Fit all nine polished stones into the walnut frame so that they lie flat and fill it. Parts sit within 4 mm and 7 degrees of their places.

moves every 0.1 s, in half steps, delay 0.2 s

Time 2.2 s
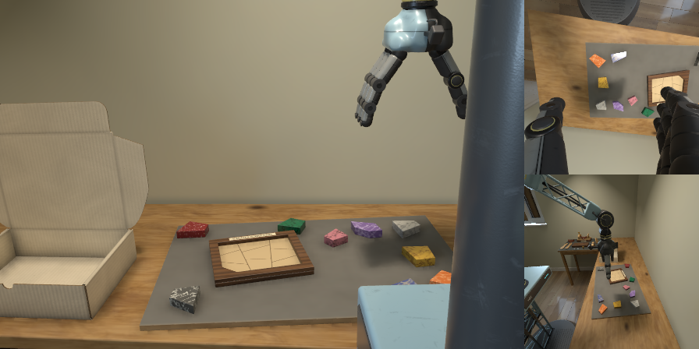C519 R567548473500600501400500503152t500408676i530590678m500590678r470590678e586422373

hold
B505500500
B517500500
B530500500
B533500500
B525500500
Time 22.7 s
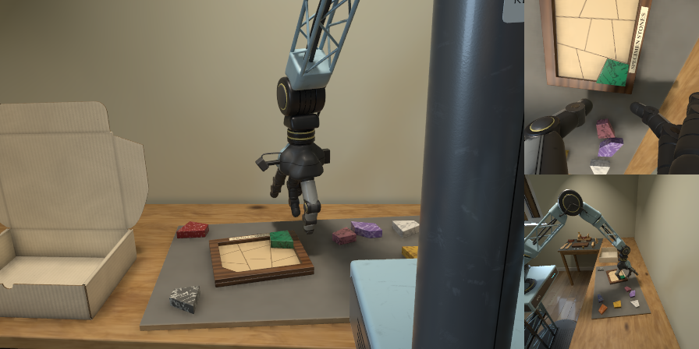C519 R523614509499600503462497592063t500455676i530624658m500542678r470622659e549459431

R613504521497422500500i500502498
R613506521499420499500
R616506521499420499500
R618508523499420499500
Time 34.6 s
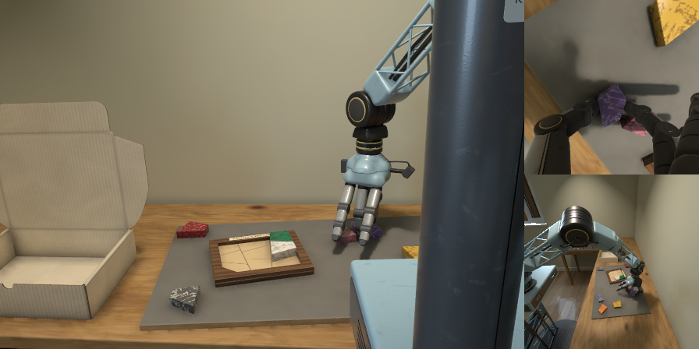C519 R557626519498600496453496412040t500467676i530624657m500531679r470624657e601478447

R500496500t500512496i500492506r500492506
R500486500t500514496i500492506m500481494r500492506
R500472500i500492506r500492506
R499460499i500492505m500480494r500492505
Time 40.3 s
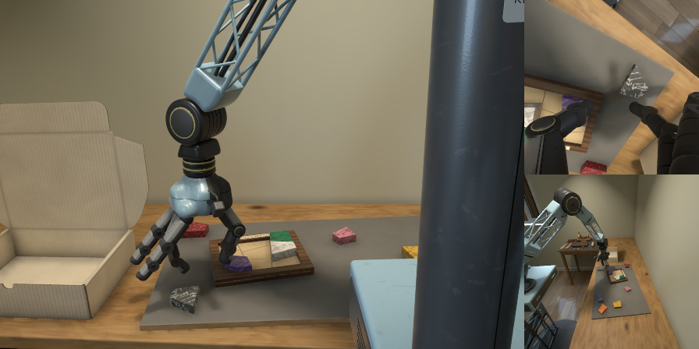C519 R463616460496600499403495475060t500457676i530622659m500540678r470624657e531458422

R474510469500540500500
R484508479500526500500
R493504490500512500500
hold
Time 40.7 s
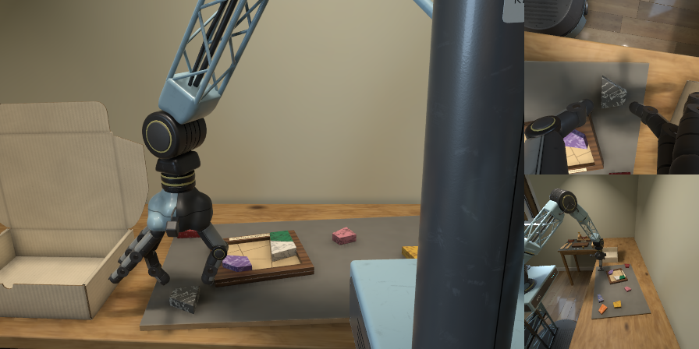C519 R457618453496600501400496508060t500457676i530622659m500541678r470624657e522457415

hold
R500508500500500500500t500501500i500502498m500498500
R497518500t500502500m500496500r500499501
R497528500t500501500m500499500r500501500
R500530500t500503500m500496500r500499500
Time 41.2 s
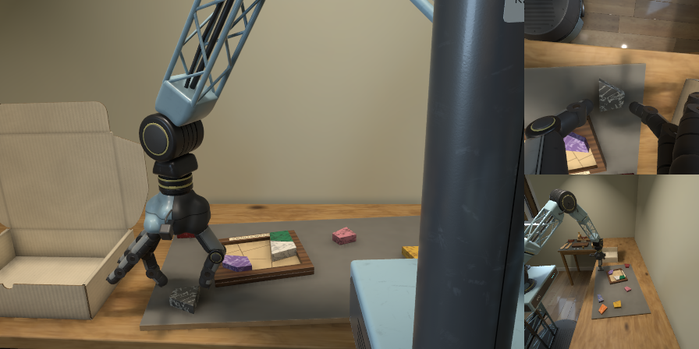C519 R457619453496600501401496509059t500458676i530622659m500540678r470624657e520458415

R501526499t500501500i500504496m500501500r500500499
R500516500m500501500r500501499
R500508500r500505496
hold
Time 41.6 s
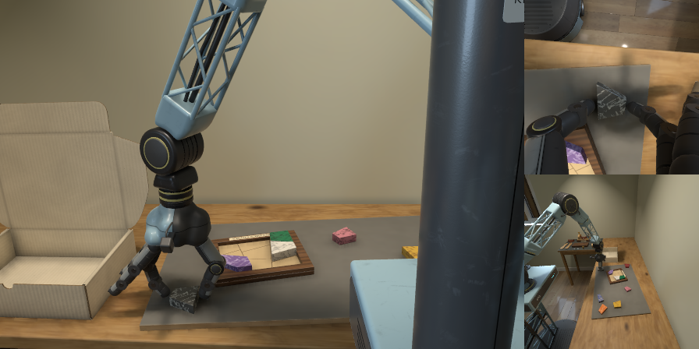C519 R457625453496600501401496509055t500459676i530622660m500538678r470621661e518462417

Rr500502498
hold
Rt500501500i500503497m500498500
Rt500505500m500495500
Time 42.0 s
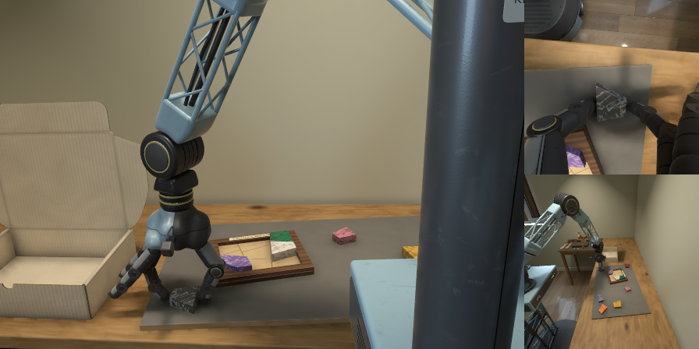C519 R457626453496600501401496509056t500459676i530622660m500538678r470624657e518462417

hold
Rt500505500m500495500
Rt500505500m500495500
Rt500503500i500503497m500494499r500499500
Rt500511497i500500499m500482495r500495504
Rt500518495i500496503m500471490r500493506
R500498500i500494505r500492506
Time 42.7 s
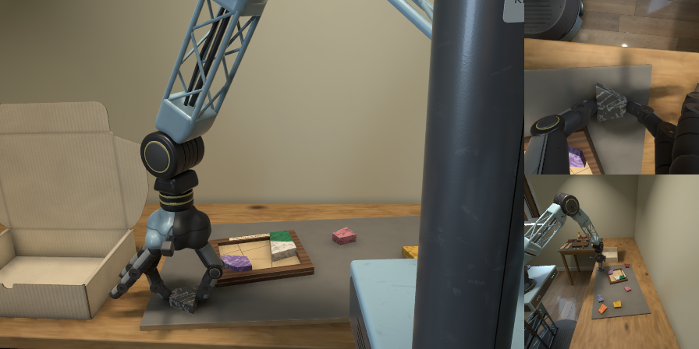C519 R457626453496600501401496509046t500464676i530620661m500534678r470623658e518462417

R500484500t500518495i500495504m500473491r500492506
R500470500t500517495i500496503m500475492r500492506
R501458501t500516496m500476493r500492505
R503456506i500497502m500477493r500492505
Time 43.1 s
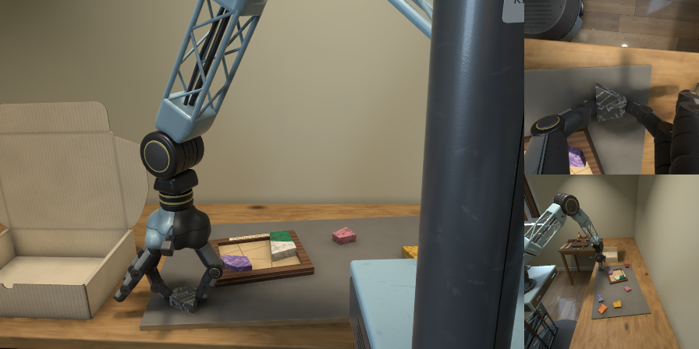C519 R457624453496600501401496509044t500465676i530612667m500532678r470614665e519460416

R509464517500496500500t500515496r500492505
R519476535500492500500m500478493r500492505
R535482562499486499500i500499501r500492504
R546484584497480500500r500493503
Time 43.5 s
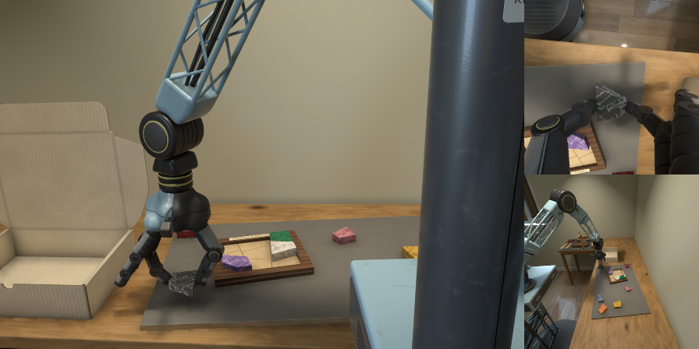C519 R458616455496600501400496507044t500465676i530608670m500532678r470604672e524456416

R556488603499474501500
R559494611500472500500r500497502
R555504601500476500500
R545510583500480500500
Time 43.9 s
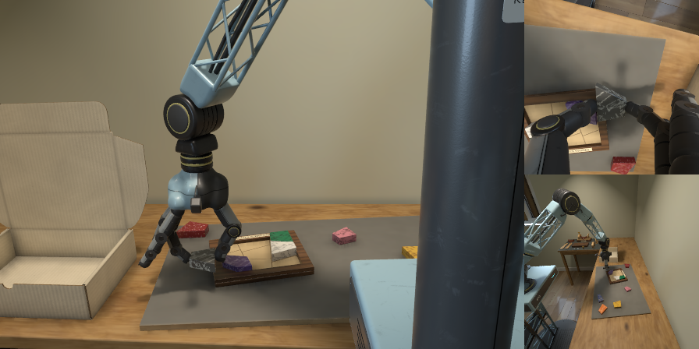C519 R468613474496600500400496491044t500465676i530606671m500532678r470596675e536460427

R532512559500486500500
R519510538501492501500
R509506517501496501500
hold
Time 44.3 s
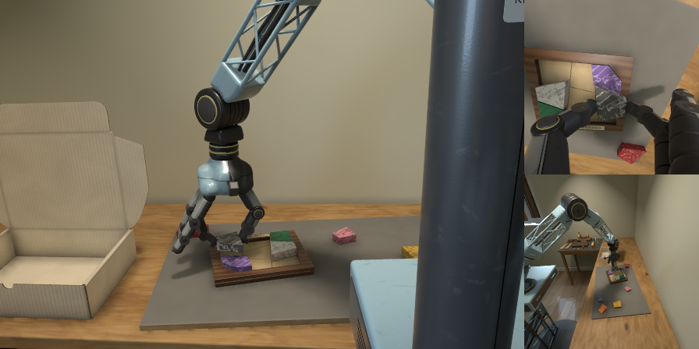C519 R477615490496600498403496478044t500465676i530606672m500532678r470595677e543466435

hold
hold
R500500500
R500504500501500499500
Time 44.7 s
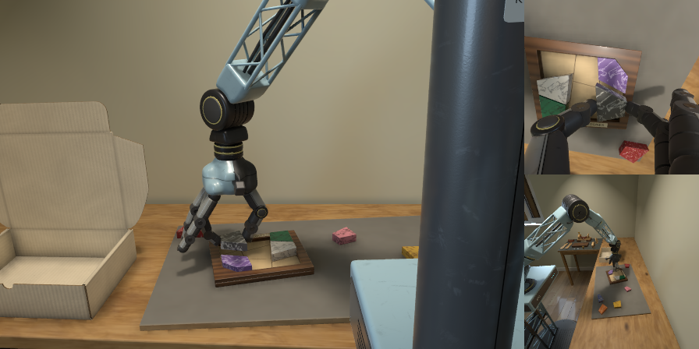C519 R478616491496600499403495477044t500465676i530606672m500532678r470595677e543466435

R499508499
R499510499
R500510500
R501510501
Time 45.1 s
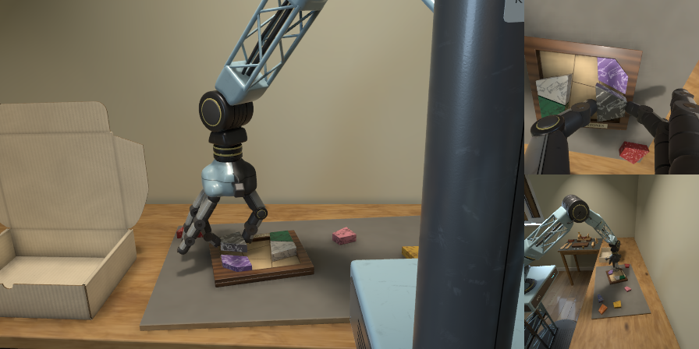C519 R477617491496600499403496477044t500465676i530606672m500532678r470595677e542467435

R500512500
R501512499
R501510499
R501508499
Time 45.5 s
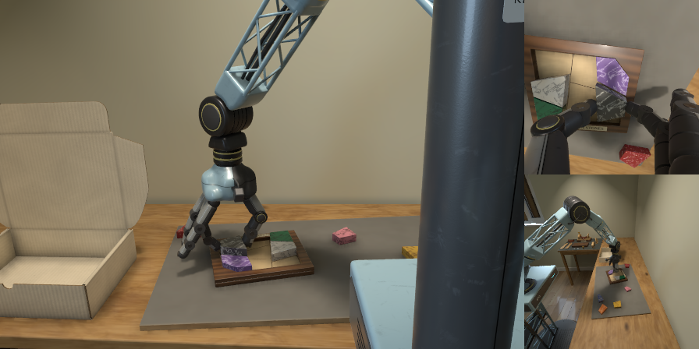C519 R477620491496600500403496477044t500465676i530606672m500532678r470595677e541469436

R499506499
R497502497
hold
hold
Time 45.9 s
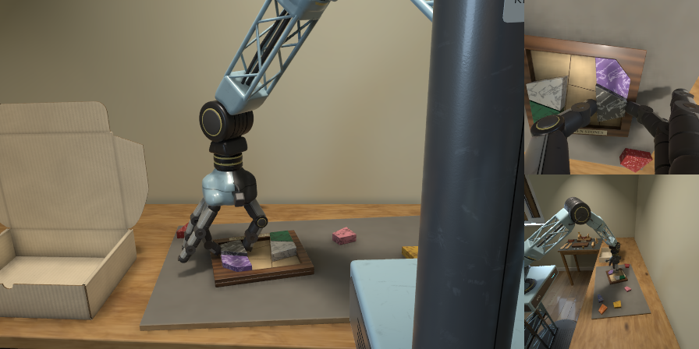C519 R477622491496600499403496477044t500465676i530606672m500532678r470595677e541470437

hold
R500500500t500512497m500482495
R500502500t500505499i500501500m500493499
R500500500t500499500m500501500
R500496500
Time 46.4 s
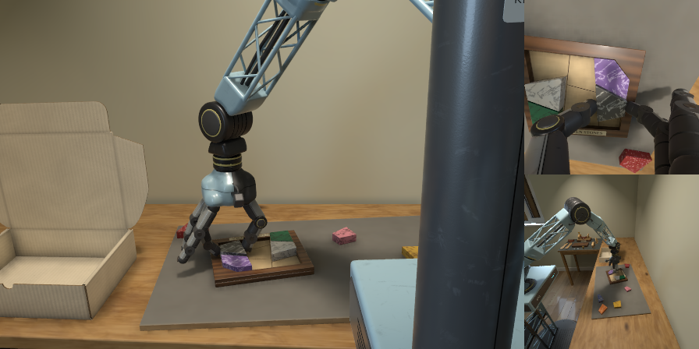C519 R477622491496600500403496477045t500465676i530606672m500533678r470595677e541470437

R500484500t500499500i500500501
R500474500i500500501m500500499
R503466500500502500500t500497500i500504497m500503500r500509496
R506464500500504500500t500496500i500512492m500505500r500517491
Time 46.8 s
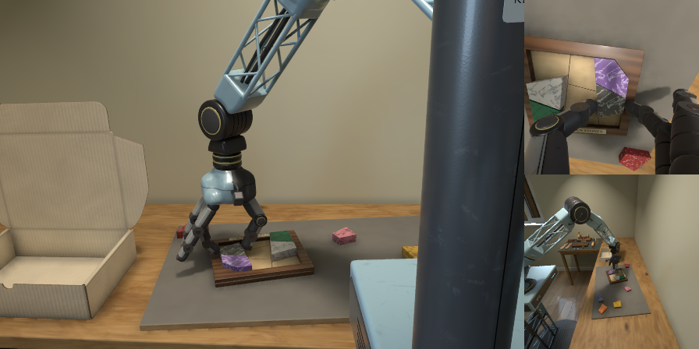C519 R477619491496600500403496477047t500463676i530605672m500534678r470595677e541468436

R511474503500514500500t500496500i500515489r500521487
R518488507500526500500i500512491r500515489
R534498511500544500500i500508493r500511491
R547498515500562500500r500509492
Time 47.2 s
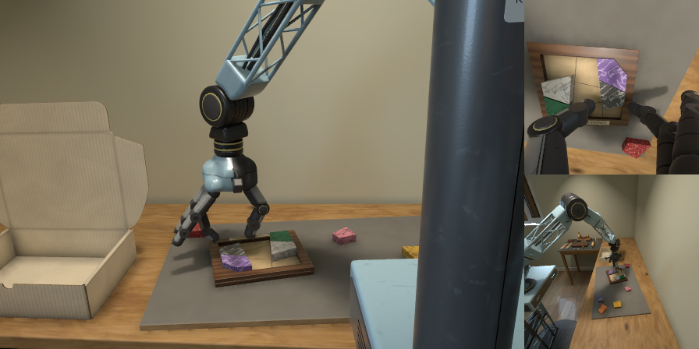C519 R479614491496600500401496487055t500460676i530620662m500538678r470616665e543464433

R560496516500576500500i500504496r500510492
R564498520500584500500r500507494
R567500520500586500500
R567500520500588500500
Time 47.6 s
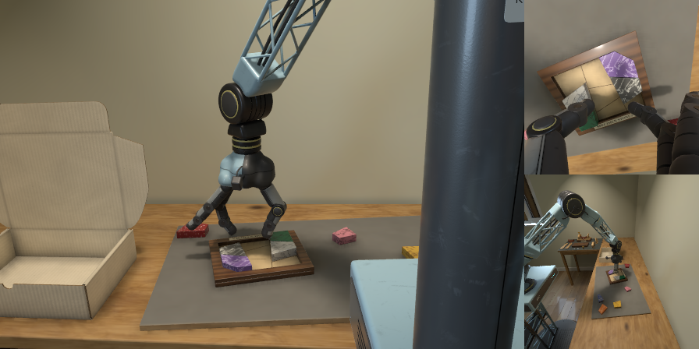C519 R491614495496600502408496539056t500459676i530620661m500538678r470624658e543460430

R567502520500588500500
R567504520500586500500
R565502522500586500500
R567502520499588499500
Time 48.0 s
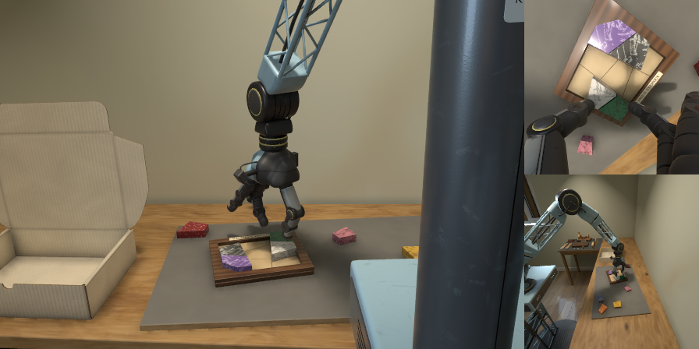C519 R505614499498600504450496587056t500459676i530620661m500538678r470625657e541458427

R567504520499588499500
R565506522501586499500e476506493
R565506522501586499500
R564506520501586499500
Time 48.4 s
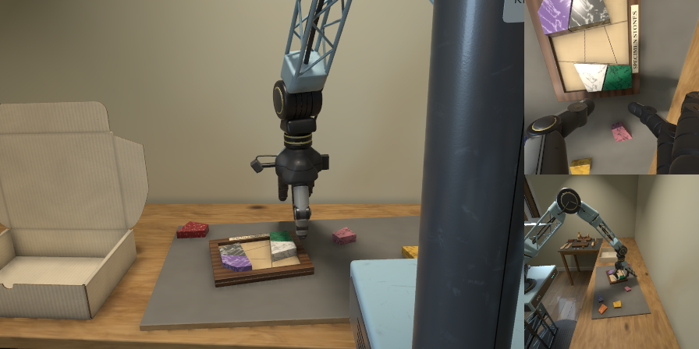C519 R520615504500600504513496599056t500459676i530620661m500538678r470625657e538458426

R568508522500588500500
R565510522500586500500
R557510519500574500500
R545508516501560499500
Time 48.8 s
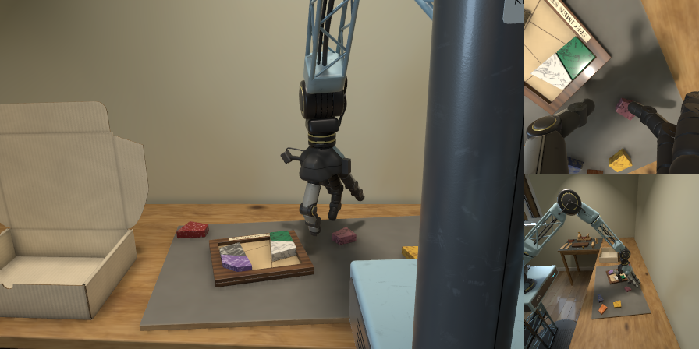C519 R534617508502600503570496571056t500459676i530620661m500538678r470625657e535461428

R534506511500544497500
R521504507499528499500
R509502503500512500500
hold
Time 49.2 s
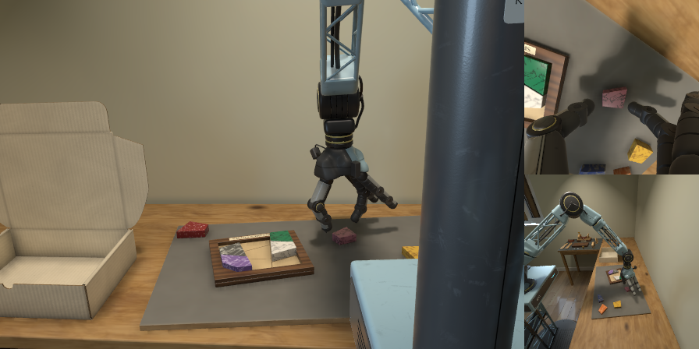C519 R541618511504600501590496543056t500459676i530620661m500538678r470625657e534464429

hold
hold
R503510500t500501500i500504496m500499500
R504518499t500502500m500497500
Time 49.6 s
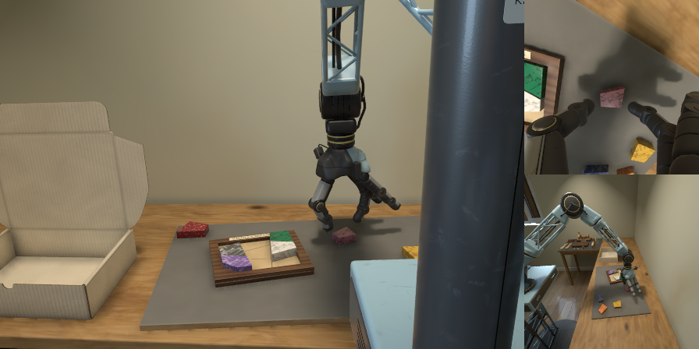C519 R541618511504600502591496542056t500459676i530620661m500538678r470625657e534464429

R503528500t500506499i500502498m500492499r500497502
R500530500t500501500i500505496m500499500r500499500
R500526500i500503497r500501499
R501518501i500505496m500503501
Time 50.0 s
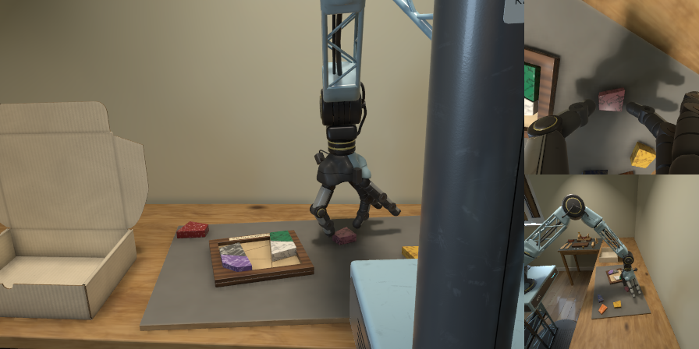C519 R542623511504600501591496542048t500462675i530620661m500533677r470622659e534468432

Ri500505496
R500502500
Ri500503497
Ri500501499
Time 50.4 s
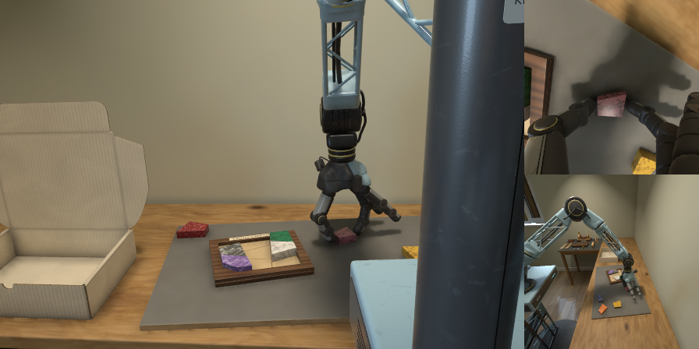C519 R542626511504600502591496542052t500461676i530624658m500536678r470625657e534469433

Rt500501500m500498500
Rt500504500m500495500
Rm500495500
Rt500504500m500495500
Rt500504500m500495500
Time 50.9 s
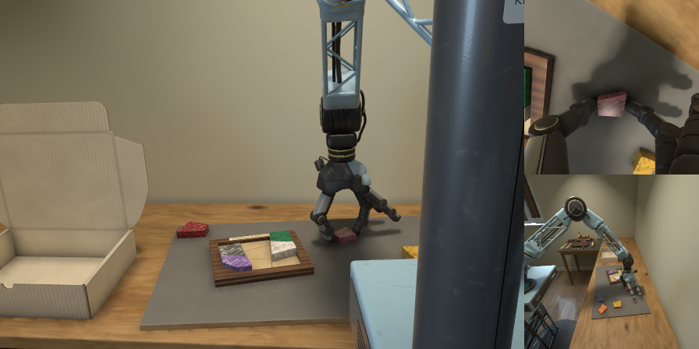C519 R542626511504600502591496542046t500464676i530625657m500533678r470625657e534469433

Rt500501500m500499500
Rt500507498i500496503m500487496r500496503
Rt500515496i500493506m500476492r500493506
R500498500t500520494i500493506m500471489r500493506
R500486500t500519494i500492506m500473490r500492506
R500472500i500492506r500492506
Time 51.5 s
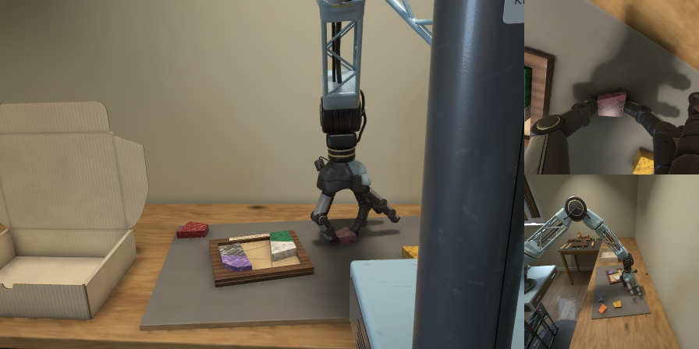C519 R542626511504600502591496542040t500466675i530620661m500529678r470620661e534469433

R501460499t500518495i500492506m500474491r500492506
R499456499500496500500t500517495i500492505r500492505
R490466499500486500500i500492505m500475491r500492505
R479480496500474500500t500516496i500492505m500475492r500492504
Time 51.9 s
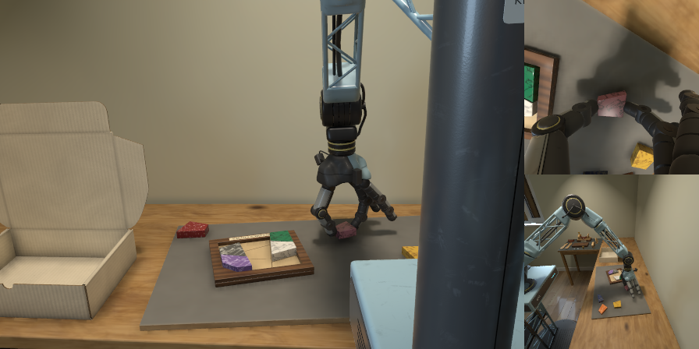C519 R542620511504600502591496542039t500466675i530611668m500529678r470611668e534464430

R463488495500456500500i500492504r500492504
R450488491500438500500
R440488489500424500500i500496502m500476492r500493503
R435488490500416500500i500495502
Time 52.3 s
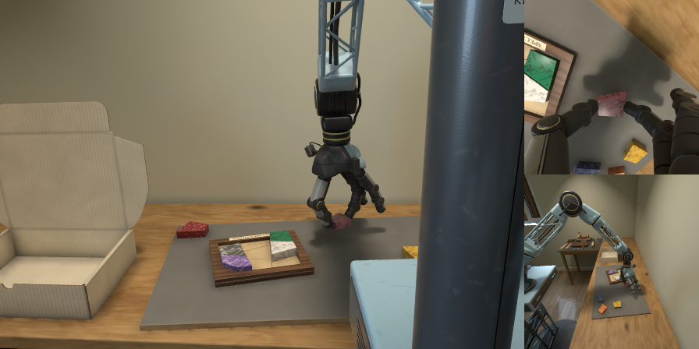C519 R536615510503600503577496563040t500466675i530600674m500529678r470600674e535461428

R433488491500414500500
R432490490500414500500t500515496m500477492
R432492490500414500500
R431494491499412501500
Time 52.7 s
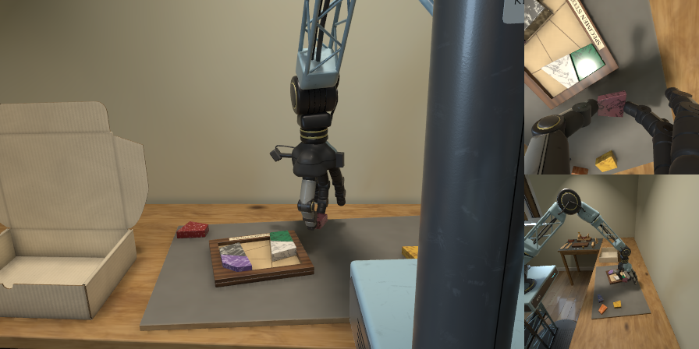C519 R522613508502600504527496596040t500466675i530595676m500529678r470595676e538459427

R431496491499412501500
R432498490499414501500
R432500490500414500500
R432502490501414501500
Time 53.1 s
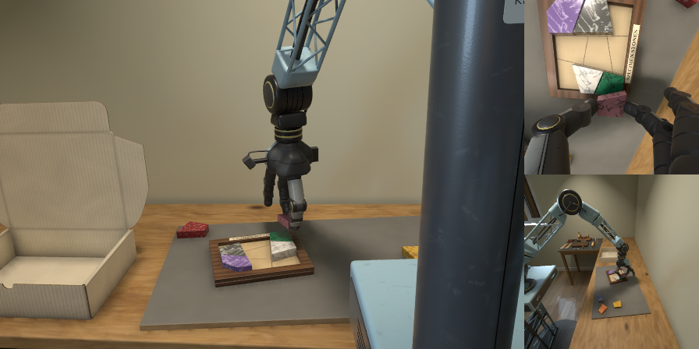C519 R507612506499600504463496593040t500466675i530594676m500529678r470595676e541460429

R432504490500414503500
R432504492499412501500
R431506491500412500500
R432508490500416500500
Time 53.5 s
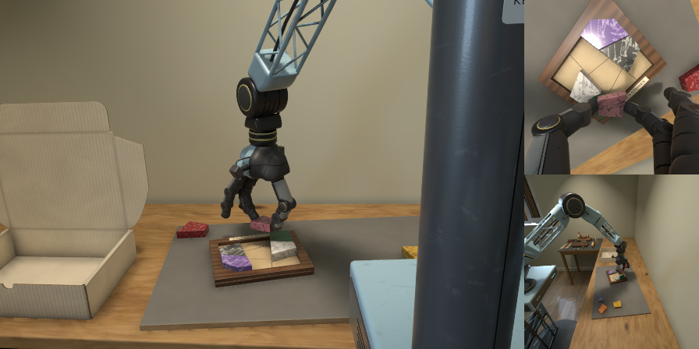C519 R492613504496600502415496552040t500466675i530594676m500529678r470595676e542464433

R440510489499426501500
R452510495499438501500
R467508496500456503500
R477506497501472501500
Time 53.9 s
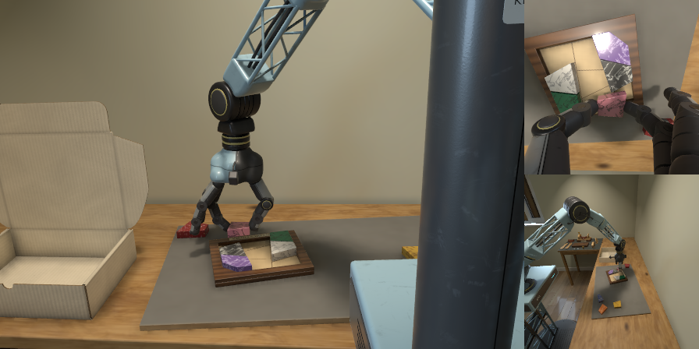C519 R479615502496600500400496496040t500466675i530594676m500529678r470595676e542471438

hold
R496502499500496500500
hold
R501498499
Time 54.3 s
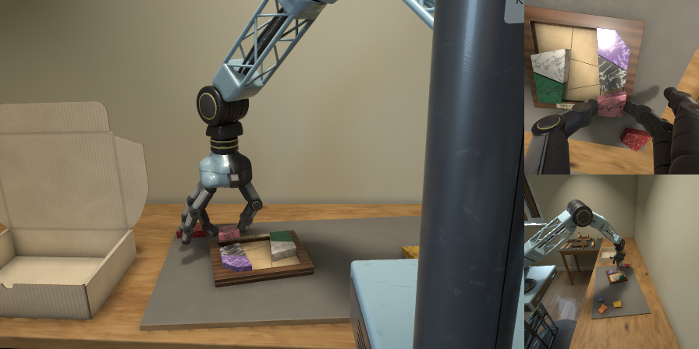C519 R475616502496600499403496478040t500466675i530594676m500529678r470595676e541473439

hold
hold
R500500500
R500506500
R500510497
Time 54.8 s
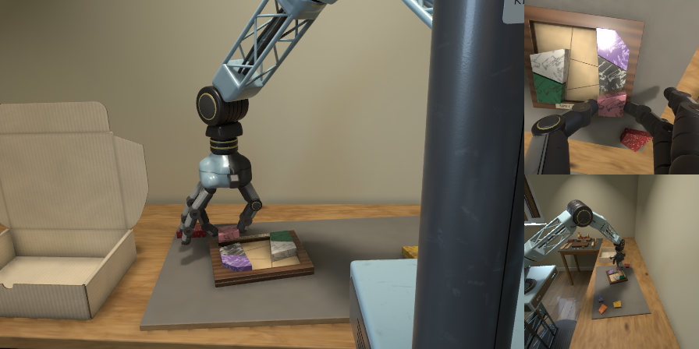C519 R475616502496600499403496478040t500466675i530594676m500529678r470595676e542473439

R501512499501500499500
R500510500
R500510500
R500510500
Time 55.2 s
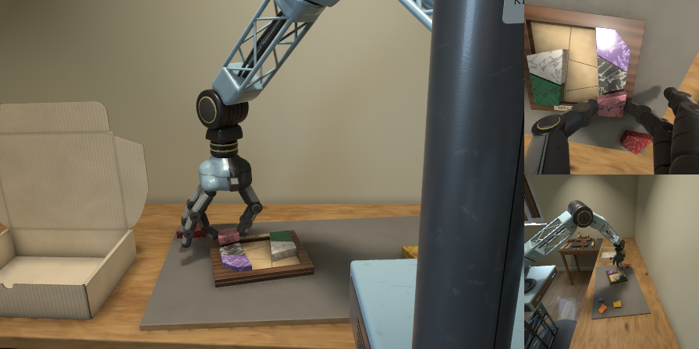C519 R475618502497600500403497478040t500466675i530594676m500529678r470595676e540474439

R501512499
R500512500
R500508500
R499504499
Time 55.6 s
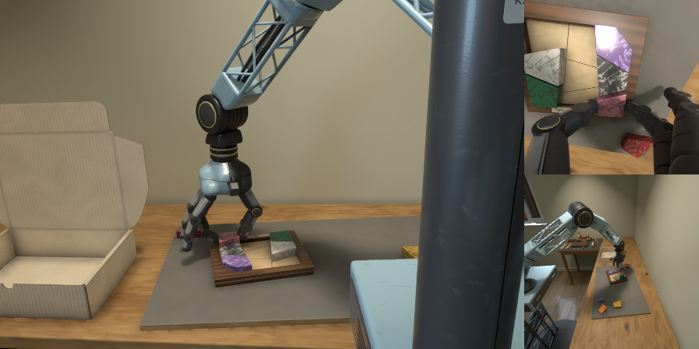C519 R475621502497600500403497478040t500466675i530594676m500529678r470595676e540476440

hold
hold
hold
R500500500t500510498m500485496
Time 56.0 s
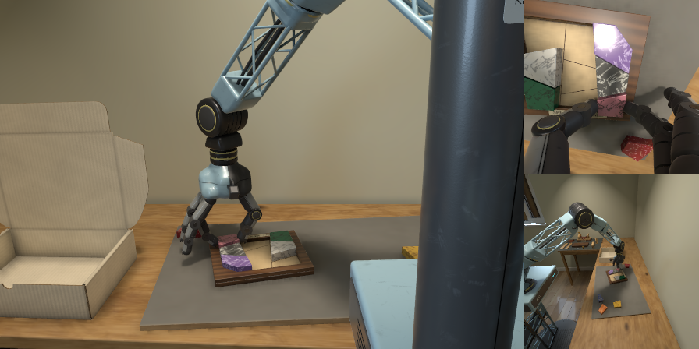C519 R474622502497600500403497478040t500466675i530594676m500529678r470595676e540476440

Rt500502499m500496499
Rt500499500m500501500
R500496500
R501486499
R501474499t500499500m500501500
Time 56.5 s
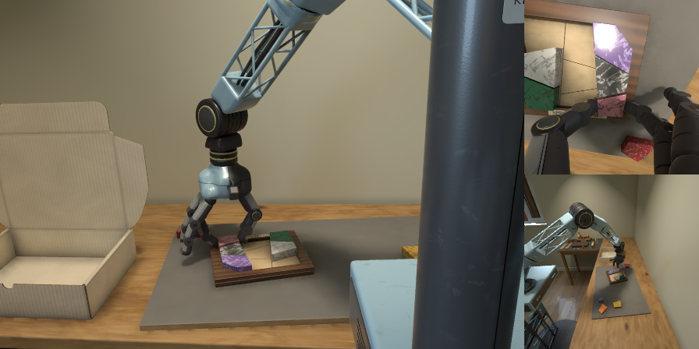C519 R474622502497600500403497478043t500465676i530594676m500531678r470595676e540476440

R501464499t500496500i500507497m500505500r500507497
R504464499t500492500i500518490m500509500r500516492
R517474494500504500500t500490500i500520488m500511500r500517491
R535488487500510500500t500490500i500518488m500510500r500516489
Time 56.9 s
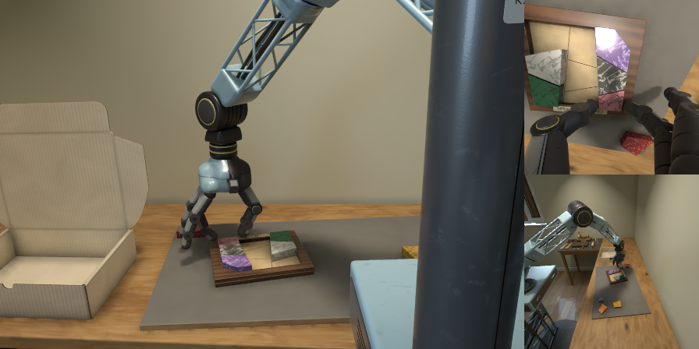C519 R475616501496600500403496478048t500463676i530599675m500534678r470599674e541472438

R562496477500518500500i500512491r500513490
R582498468499522501500i500509493r500511491
R601498459499526501500e539446471
R613500456500530500500i500503497m500501500r500504497e539444468
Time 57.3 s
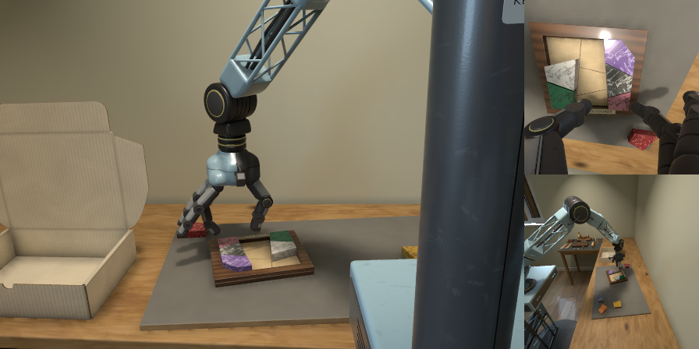C519 R484614498496600500401496487068t500453676i530620661m500545678r470619662e547464435

R614500455499532499500
R617500455499532499500i500501499
R617502455499532499500
R614500452499532499500
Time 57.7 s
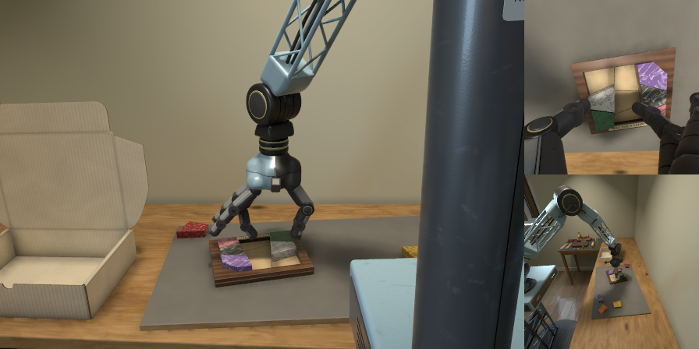C519 R507614488496600501400496509070t500452676i530624657m500545678r470625657e556453428

R614502455499532499500
R614504455500530500500
R614506455500530500500
R615506453499532499500
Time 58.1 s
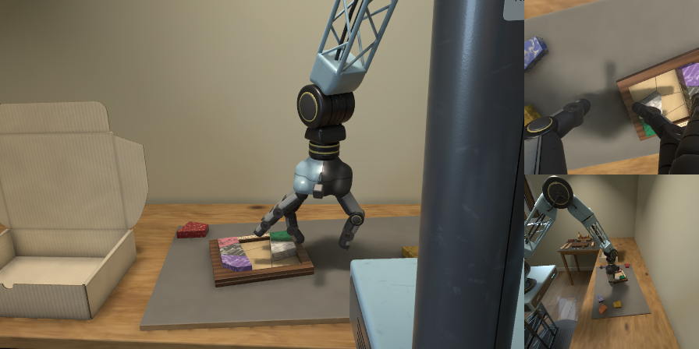C519 R531614478496600502405496532070t500452676i530625657m500545678r470625657e566446422

R614506455497532500500
R615506456497532500500
R615508453499532499500
R611508455499530499500
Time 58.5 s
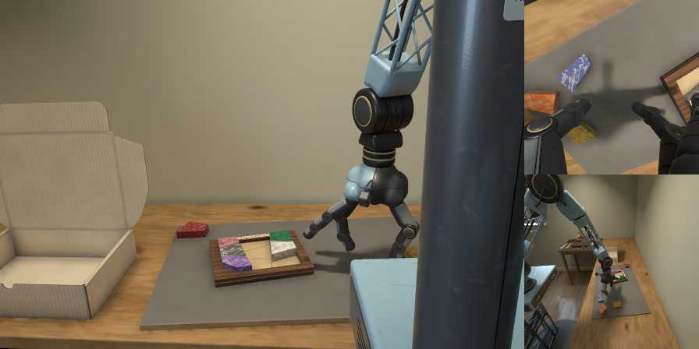C519 R556616468496600503415495553070t500452676i530625657m500546678r470625657e577441418

R597508461500526500500
R582508468500522500500
R558508478499516499500
R537506485499510499500
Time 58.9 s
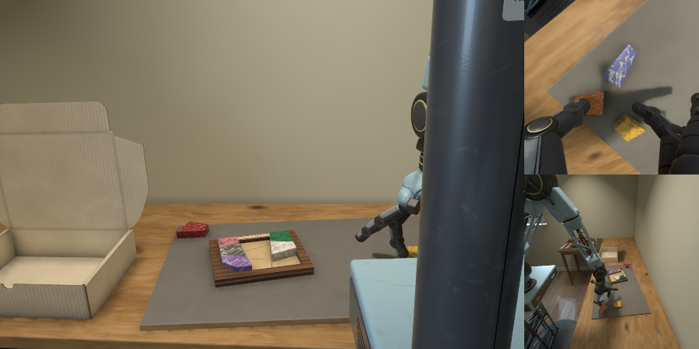C519 R578617459496600504428495570070t500452676i530624657m500546678r470625657e588439416

R518502493
R506500497
hold
hold
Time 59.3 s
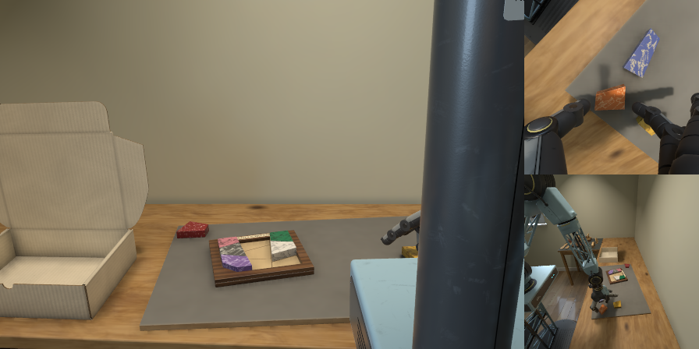C519 R585618456497600503433495574070t500452676i530624657m500546678r470625657e591439415

R501508501t500502500m500498500
R501516501m500497500
R499526501t500506500i500496504m500491499r500498502
R499530501t500501500i500501500m500499500r500500499
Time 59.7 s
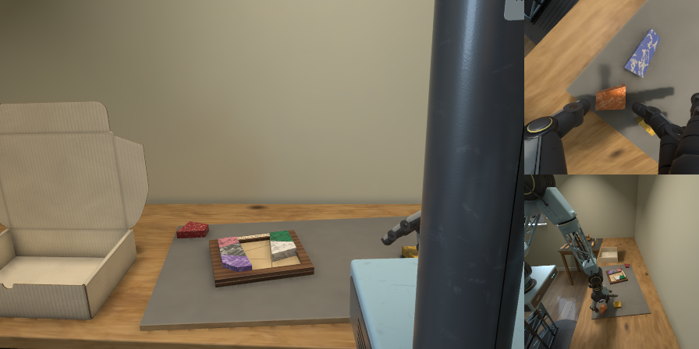C519 R585619457497600503433496574069t500452676i530624657m500545678r470625657e591441417

R499526501
R500518500i500501499r500502498
R500508500i500501499r500505496
Rm500501500
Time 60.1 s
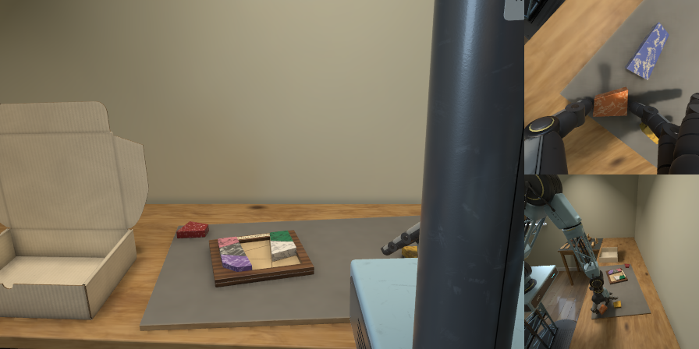C519 R584625457497600503433496574064t500455676i530624658m500542678r470621661e590445422

Rr500503497
hold
Rt500502500m500498500
Rt500505500m500495500
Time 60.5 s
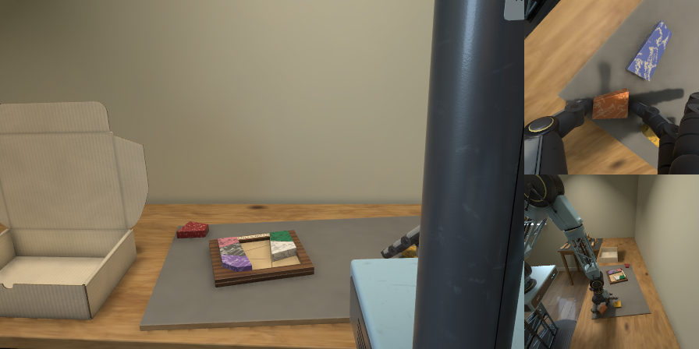C519 R584626457497600503433496574066t500454676i530623658m500543678r470625657e590445422

hold
Rt500505500m500495500
Rt500501500m500499500
Rt500508499i500499500m500488498r500496503
Rt500516497i500496503m500476494r500493506
